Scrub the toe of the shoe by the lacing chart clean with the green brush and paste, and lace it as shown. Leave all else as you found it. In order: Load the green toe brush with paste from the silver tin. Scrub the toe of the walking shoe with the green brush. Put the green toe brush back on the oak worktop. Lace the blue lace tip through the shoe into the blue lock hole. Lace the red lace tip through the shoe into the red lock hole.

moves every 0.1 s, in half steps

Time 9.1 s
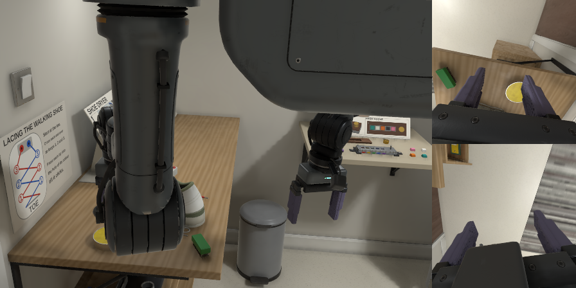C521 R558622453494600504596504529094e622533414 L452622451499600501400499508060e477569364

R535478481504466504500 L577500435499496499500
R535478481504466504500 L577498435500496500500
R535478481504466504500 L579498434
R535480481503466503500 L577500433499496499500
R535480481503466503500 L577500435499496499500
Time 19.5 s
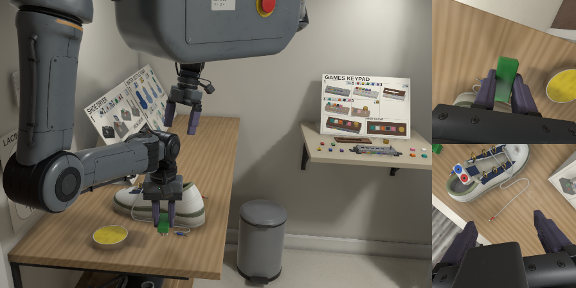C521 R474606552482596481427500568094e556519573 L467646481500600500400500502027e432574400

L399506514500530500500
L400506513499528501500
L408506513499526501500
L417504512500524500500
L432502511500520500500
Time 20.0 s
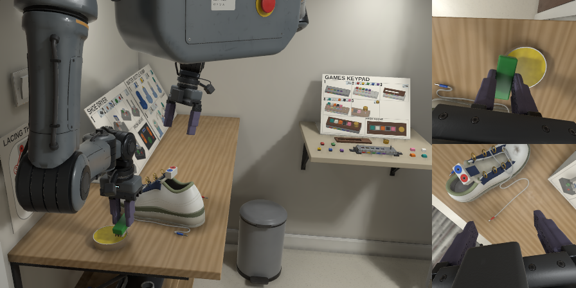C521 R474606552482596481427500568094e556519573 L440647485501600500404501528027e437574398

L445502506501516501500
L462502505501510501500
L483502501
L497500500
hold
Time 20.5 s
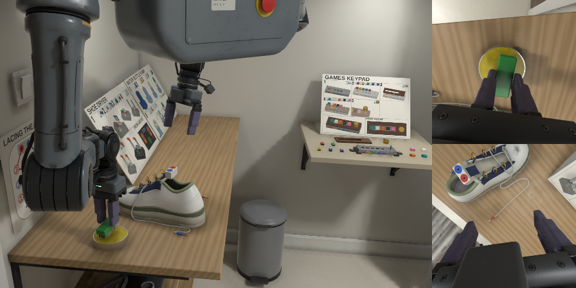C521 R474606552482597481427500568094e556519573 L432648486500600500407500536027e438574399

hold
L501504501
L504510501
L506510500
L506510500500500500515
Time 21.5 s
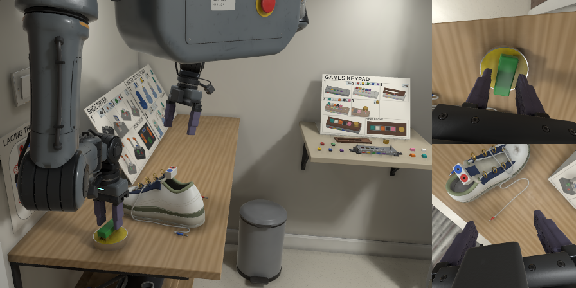C521 R474606552482597481427500568094e556519573 L433650486500600500407500536042e436574399

L499500501
L499508501
L500516500
L500518500
L500516500
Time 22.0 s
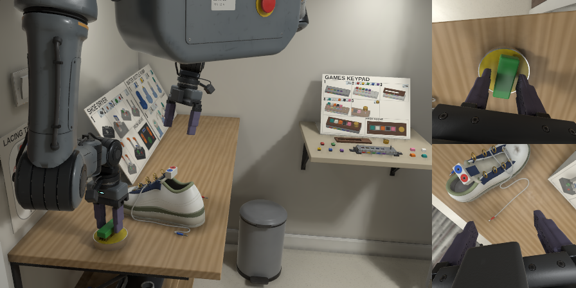C521 R474606552482597481427500568094e556519573 L433653486500600500407500536042e434574400

hold
hold
L500500500
hold
L500500500500500500460
L500500500500500500460
L500500500500500500460
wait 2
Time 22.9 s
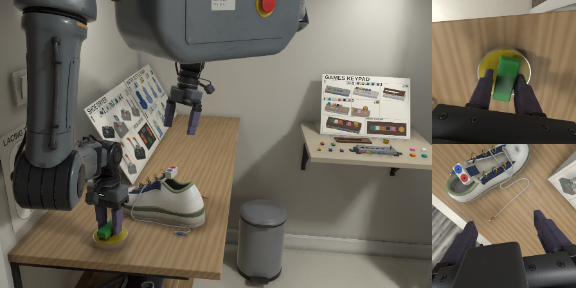C521 R474606552482597481427500568094e556519573 L433654486500600500407500536028e434574400

L500500500500500500472
hold
Le485500508
Le471500514
Le468500517
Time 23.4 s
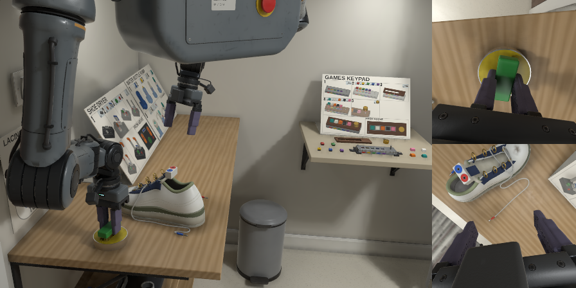C521 R474606552482597481427500568094e556519573 L433654486500600500407499536027e430574401

Le467498518
Le464496521
Le461496524
Le457494525
Le456492527
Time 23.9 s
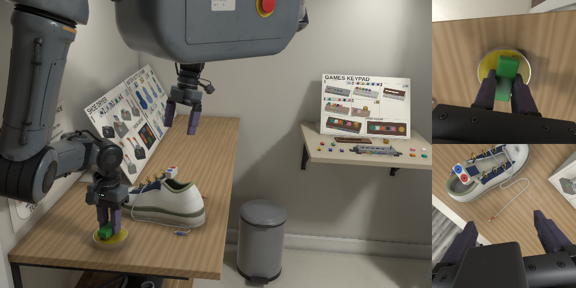C521 R474606552482597481427500568094e556519573 L433654486500600501407499536027e419573407

R500500500 Le453488530
Le450486533
Le449482534
Le447480536
L501500501e450478538
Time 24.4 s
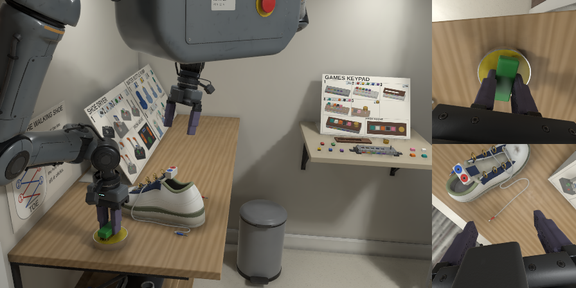C521 R474606552482597481427500568094e556519573 L433654486500600500407500536027e404568415

Le452474540
Le453472541
Le455470542
Le457468545
Le462466546
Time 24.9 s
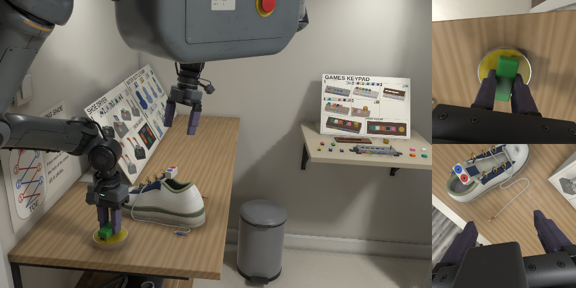C521 R474606552482597481427500568094e556519573 L433654486500600500407500536027e391561427

Le463466548
Le468464549
Le473462552
L500500500e476460554
Le480462553
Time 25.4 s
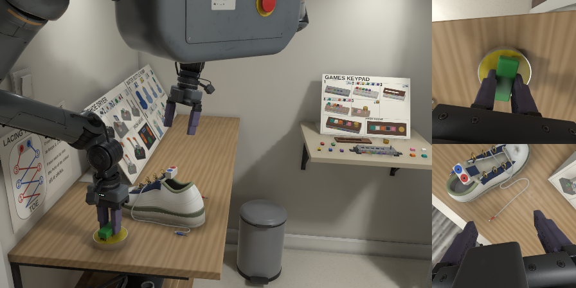C521 R474606551482596480427500568094e556519573 L434654485500600500407500536027e383551439

R496498504
L499500501
L499500501
hold
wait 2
Le509514481
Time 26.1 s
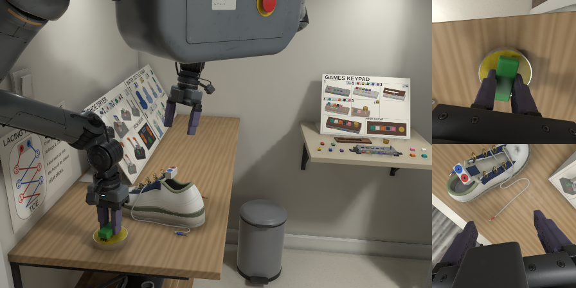C521 R474606552482597481427500568094e556519573 L434654486500600500407500536027e383551439

L500500503e520530461
Le527536451
Le531536450
Le534532452
Le537530455
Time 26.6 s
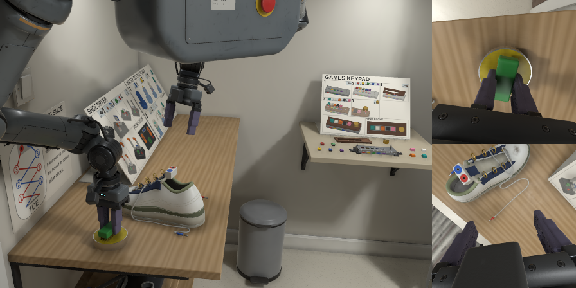C521 R474606552482596481427500568094e556519573 L434654486500600500407500536027e391560427

Le541530456
L500500500e543530458
Le546528460
Le548524463
Le550522465
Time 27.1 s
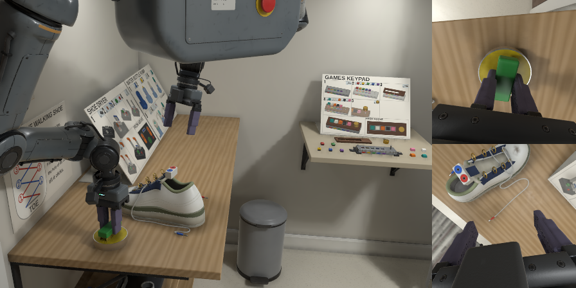C521 R474606552482596481427500568094e556519573 L434654486500600500407500536027e403568416

Le549520466
hold
L500500500
hold
L500500500500498500500
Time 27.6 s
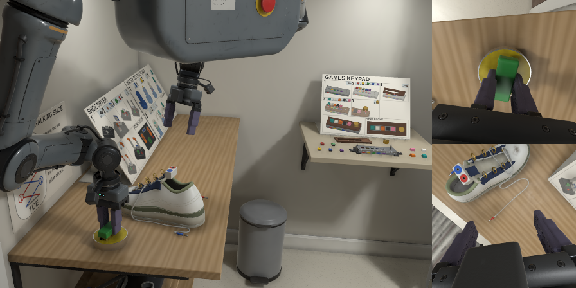C521 R474606552482596481427500568094e556519573 L433654486500600500407500536027e410570412

hold
L500500500
R499500499 L497500500 B500499501
R496500499 L496500499 B499498501
R494500497 L493500499 B499496502
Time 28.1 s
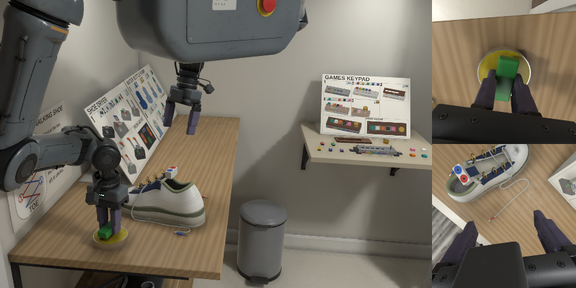C521 R474606552482596481426500568094e556519573 L433654486500600500406500535027e410570412

R493500496 L490500496500502500500 B498494502
R490500496500502500500 L487500496 B498492502
R487500493 L486500495 B498491502
R484500493 L481500496 B497490503
R481500493500502500500 L479500494500502500500 B496489504
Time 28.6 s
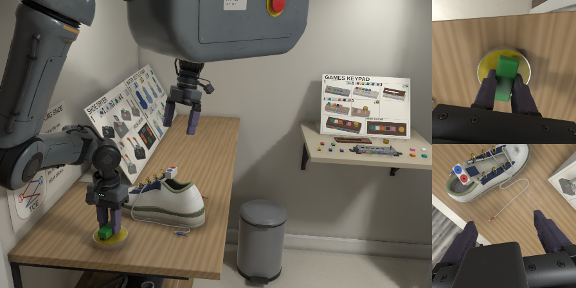C521 R474606552482596481426500568094e556520576 L433654486500600500406500535027e412569412

R483500492 L479500494 B496488504
R481500491 L477500492500502500500 B497487504
R479500491500502500500 L473500494500502500500 B496486504
R476500491 L473500494500502500500 B496485505
R478500488500502500500 L474500492500502500500 B496485505
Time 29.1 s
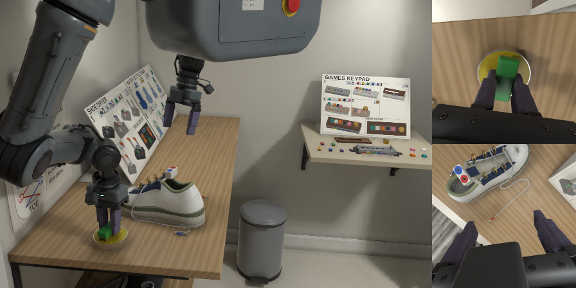C521 R474606552483596480426501568094e555522580 L433654486500600500406500535027e417568411

R479498491 L473500494 B496484505
R477500489501502501500 L471500492500502500500 B495484504
R479500491 L474500492 B495485504
R478500488500502500500 L476500491500502500500 B496486505
R477500489 L474500492 B496486505
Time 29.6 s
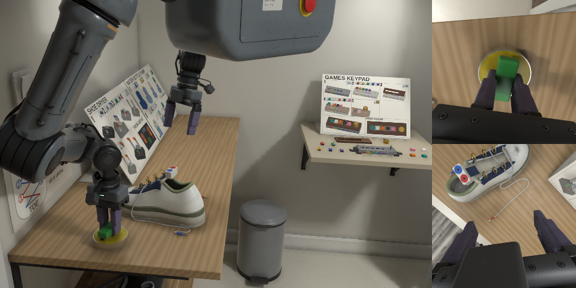C521 R474606552482597481426500568094e555524584 L433654486500600500406500535027e422566411

R479500491500502500500 L476500494500502500500 B496486504
R484500493 L479500494 B497487504
R483500492 L479500494 B497489503
R481500493500502500500 L480500495500502500500 B497490503
R487500493 L486500495 B497491503
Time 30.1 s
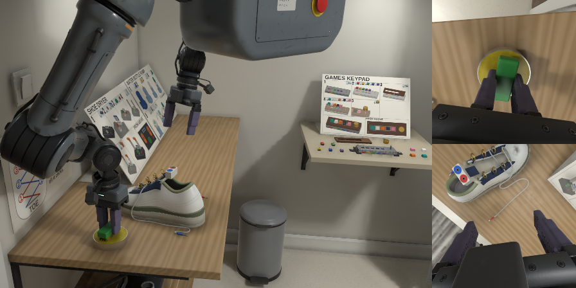C521 R474606552482597481427500568094e554525586 L433654486500600500406500535027e426564412

R490500496 L489500498 B498492503
R491500497 L489500498 B499494502
R493500496 L491500497 B499496501
L494500497 B499497500
R499500499
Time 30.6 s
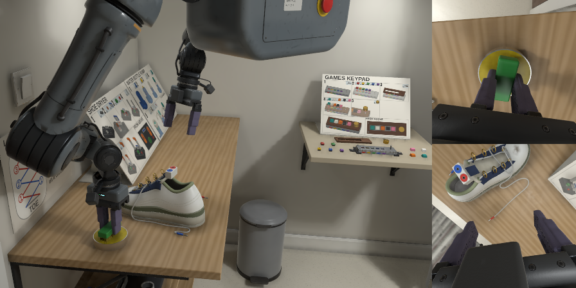C521 R474606552482597481426500568094e554525588 L433654486500600500406500535027e429563412

hold
hold
L500500500
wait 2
L499502499
L498504496
L500504500
L502504504
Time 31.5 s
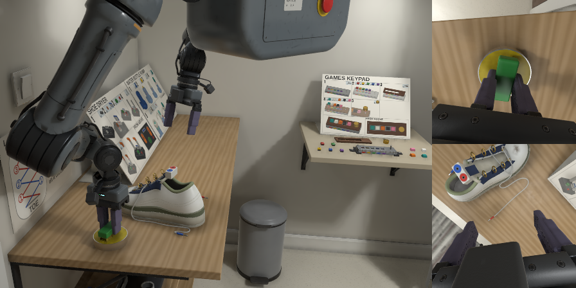C521 R474606552482597481426500568094e554525588 L433654486500600500406500535027e429563412

hold
L501502501
L497488503
L495468509
L489450520
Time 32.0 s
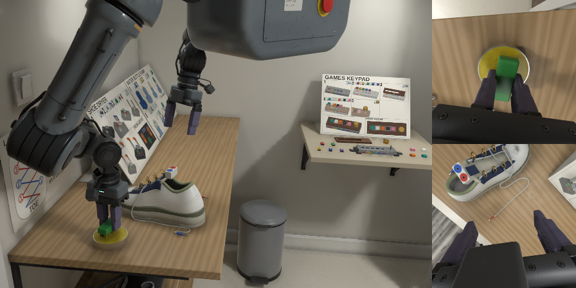C521 R474606552482597481426500568094e554526588 L433651487500600501406500535027e428563413

L485442530
L479442549498500496500e468488566
L474446569497500492500e433462594
L474456586494500489500e427446613
L483468597494502489500e447446623
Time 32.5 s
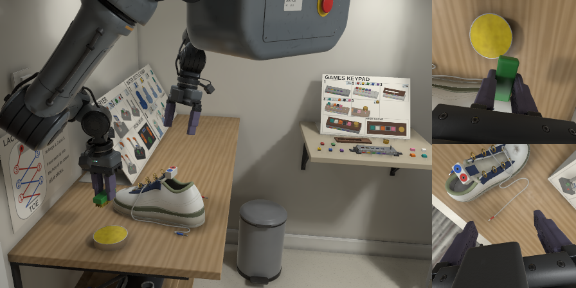C521 R474606552482597481426500568094e554525588 L427637503505600499406505535027e417556432

L503484605494502489500e474452627
L517494607494500489500e494454626
L520498598497500492500e506454616
L517500584498500493500e516456600
L513514559498500493500e522470576
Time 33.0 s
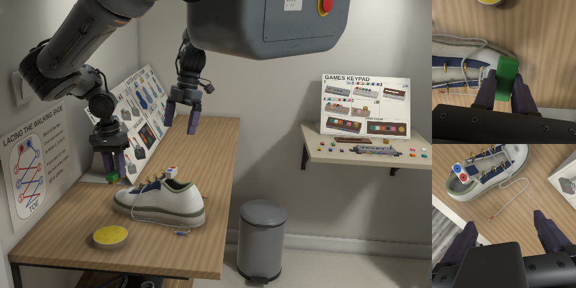C521 R474606552482597481426500568094e554525588 L430635530514599494408516535027e416544465

L511528535e524490547
L509524514e516500521
L504510504
hold
hold
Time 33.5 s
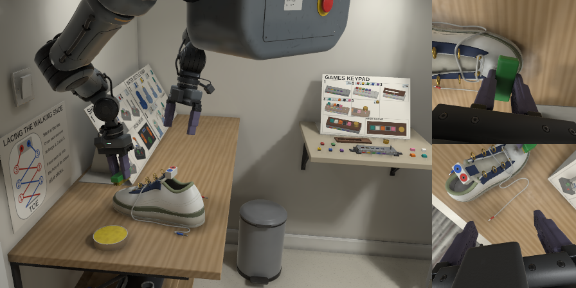C521 R474606552482597481426500568094e554525588 L432639534516599494408517535027e419542472

L504512498
L506522497
L507524498
L506520500
L507510498
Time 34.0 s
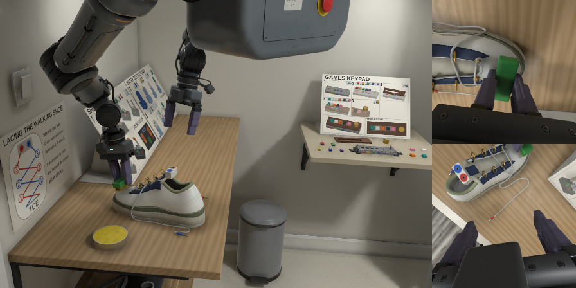C521 R474606552482597481426500568094e554525588 L433644534516598494408517535027e422544473

L510502495
L513502495
L511504497
L511504505
L513504512
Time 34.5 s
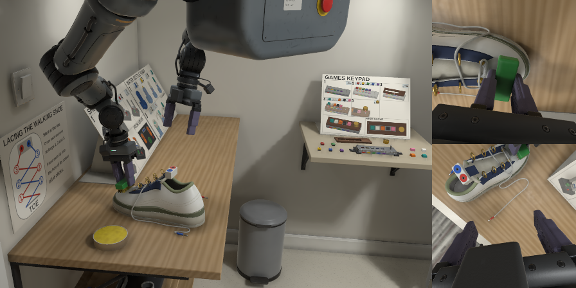C521 R474606552482597481426500568094e554525588 L435644534516599494408517535027e422545472

L513504515
L510504510
L503504494
L495506479
L492506471
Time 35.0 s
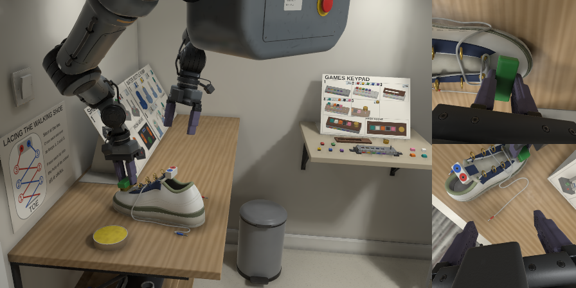C521 R474606552482597481426500568094e554525588 L436644535516599494408517535027e422545472

L492506471
L496504477
hold
L506506503
L509506517
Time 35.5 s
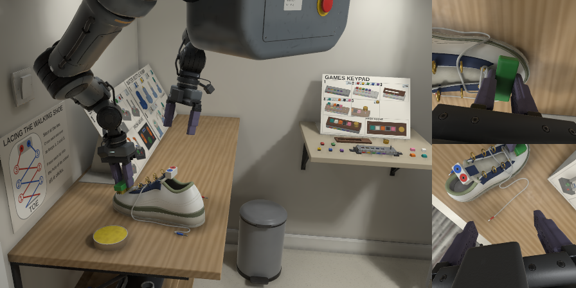C521 R474606552482597481426500568094e554525588 L435644531516599494408517535027e420545469

L512506525
L513504524
L512504517
hold
L501504493
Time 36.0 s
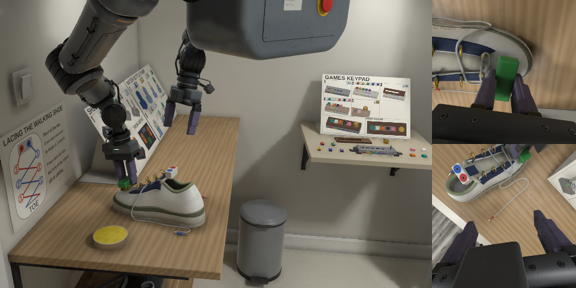C521 R474606552482597481426500568094e554525588 L437644536516599494408517535027e424544474

L495504479
L492506471
L493506472
L495504479
L498506484
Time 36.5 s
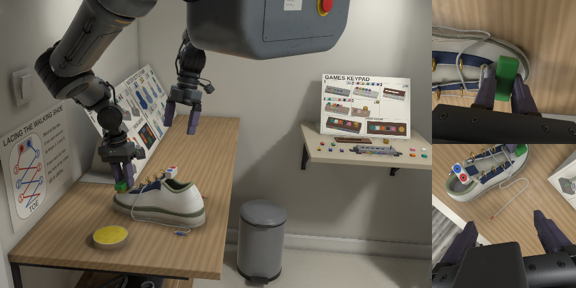C521 R474606552482597481426500568094e554525588 L435644531516599495408517535027e420546468

L504506501
L509504517
L514504526
L513504524
L510504515
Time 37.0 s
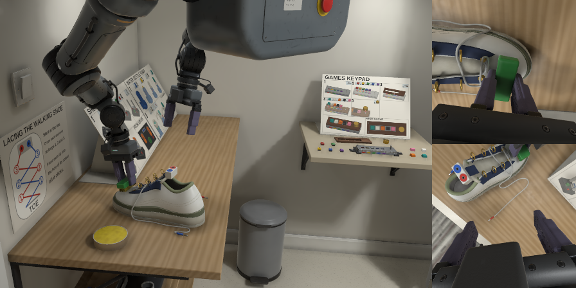C521 R474606552482597481426500568094e554525588 L436644535516599494408517535027e423545473

L507504507
L501504493
L495506479
L492506471
L493506472
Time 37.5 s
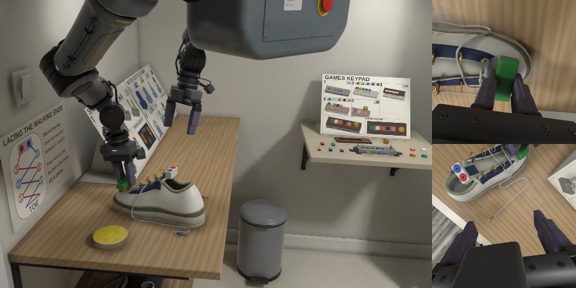C521 R474606552482597481426500568094e554525588 L436644533516599494408517535027e421545470

L495504479
L498506484
L504506501
L510502515
L506488517
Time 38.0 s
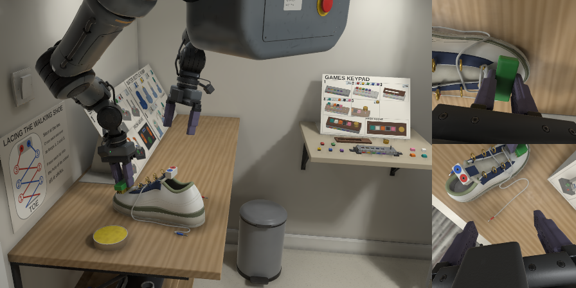C521 R474606552482597481426500568094e554525588 L435644532516598494408517535027e421545470

L499472504500498500500
L484462482500494500500
L473464461500490503500e453486456
L468480437499486504500e446486435
L474496420500480503500e454498418
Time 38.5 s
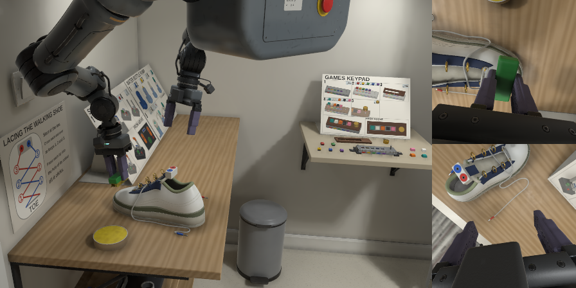C521 R474606552482597481426500568094e554525588 L431636525514599495405515528027e412543461

L500506412500474503500
L531510414500472506500
L563514430499474507500
L583516447499476504500
L592516455499478504500
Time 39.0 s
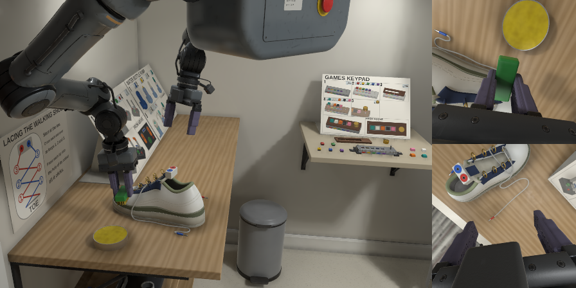C521 R474606552482597481426500568094e554525588 L439638506510599498401511506027e410548440

L592516452500478506500
L592516452500478506500
L592516452499478504500
L593516453502478504500e536532485
L592516455502478504500
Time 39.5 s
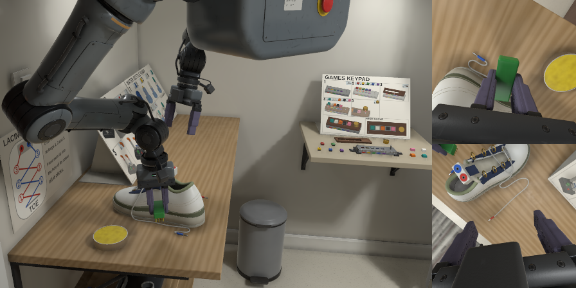C521 R474606552483597481426500568094e554525588 L467643491505600500402505483027e419558434

L591516453500478506500
L591516453500478506500
L581522458500478506500
L567532464499480504500
L545544476500488503500
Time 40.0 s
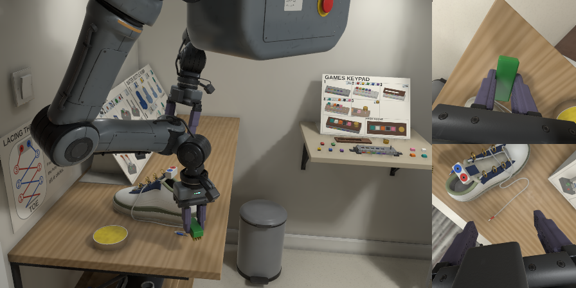C521 R474606552483597481426500568094e554525588 L490650480500600500407500462027e432567430

L525550488
L506542497501500499500
L499530501
L500518500
hold
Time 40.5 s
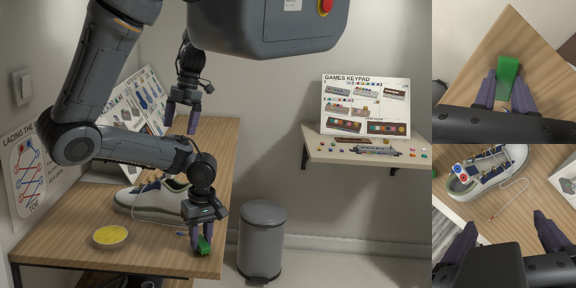C521 R474606552482597481426500568094e554525588 L493659478500600500408500461027e432567431

hold
L500500500500500500519
hold
hold
hold
hold
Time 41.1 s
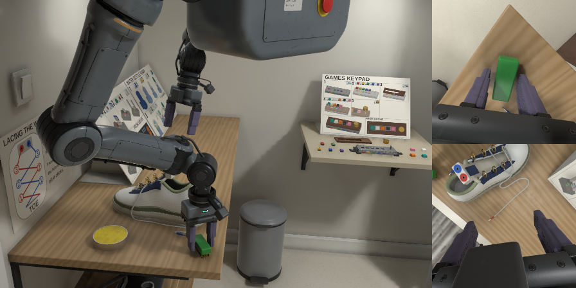C521 R474606552482597481426500568094e554526588 L494660478500600500408500461046e432567432

hold
L500496500
L500478500
L500460500
L496454504500504500500
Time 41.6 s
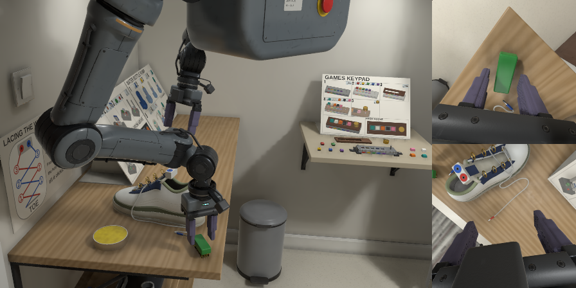C521 R474606552482597481426500568094e554525588 L494654478500600501408501461046e433567429

L496458507500512500500e507504501
L495474509499528501500e499498518
L496488507500544503466e490494529
L497494506501558501500
L496494507500570500500
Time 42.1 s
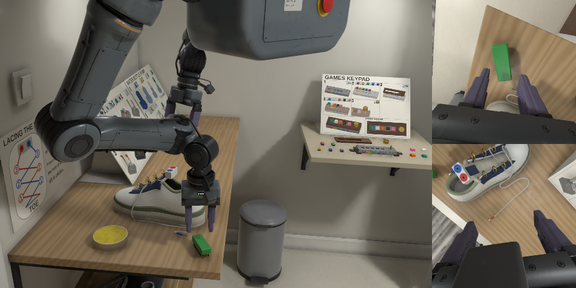C521 R474606552482597481426500568094e554526588 L492648480500600501400500500046e431566434

L495494509500576500500
L493496510501578501500e476476552
L493496510501578501500
L493496513501578501500
L495498511500578500500
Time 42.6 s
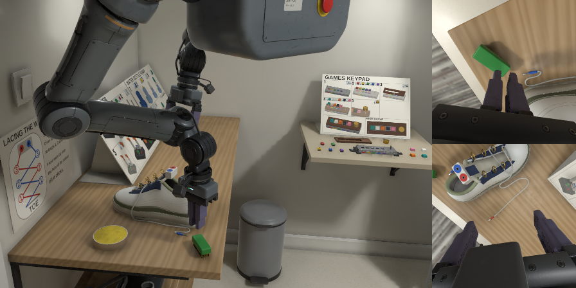C521 R474606552482597481426500568094e554525588 L491647483500600503427498569012e424560447

L495498511500578500500
L495500511501578501500e486470550
L493502513501580501500
L489508517501580501500
L488514522501578501500
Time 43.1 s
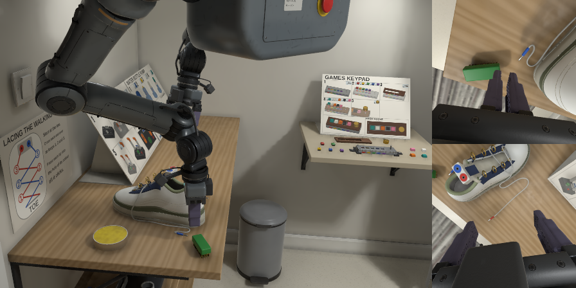C521 R474606552482597481426500568094e554525588 L489648487501600503495497600012e421552460

L488520524501572501500
L488524524500566500500
L489522520500554500500e505478538
L493518516501540501500
L497510509501524501500
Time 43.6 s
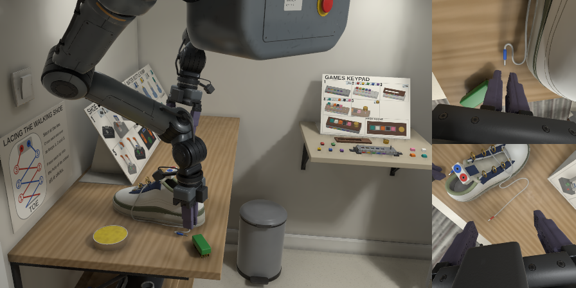C521 R474606552482597481426500568094e554525588 L486654492502600503545496589012e422546470

hold
L499500499
hold
L500502500
L501514499499498499500
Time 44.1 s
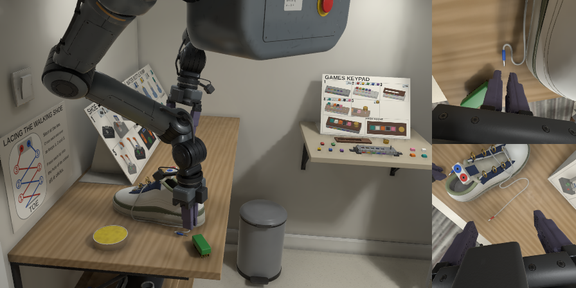C521 R474606552482597481426500568094e554525588 L486654492502600503546496589012e422546471

L500526497
L500530497
L500530497
L500524500
L500518500500498500500
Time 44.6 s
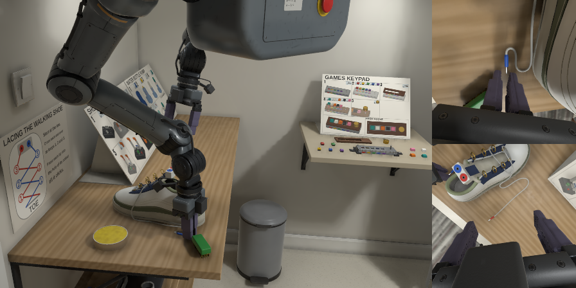C521 R474606552482597481426500568094e554525588 L486662492502600503545497589012e424549470

hold
L500502500
hold
hold
L500502503
L500502503500500500495
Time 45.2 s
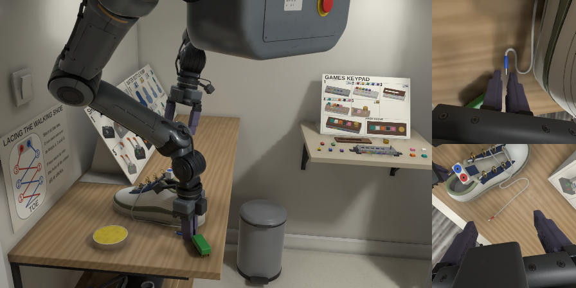C521 R474606552482597481426500568094e554525588 L486663492502600502545497589012e425549470

hold
hold
hold
L500502503500500500497
hold
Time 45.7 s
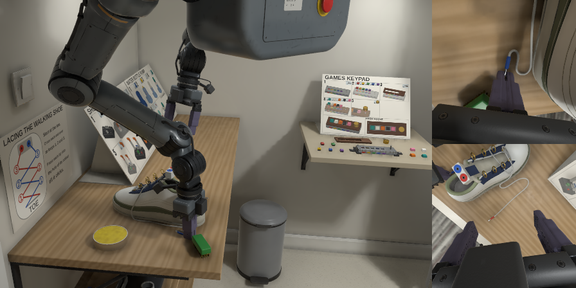C521 R474606552482597481426500568094e554525588 L486663492502600502545497589002e425549470

R499500499499502499492 L500502500
R494500489494514495500
R489498479490528490500 L500498497
R488500472485536486500e476506494 L500488497
R485500469483538486492e472494498 L497472497
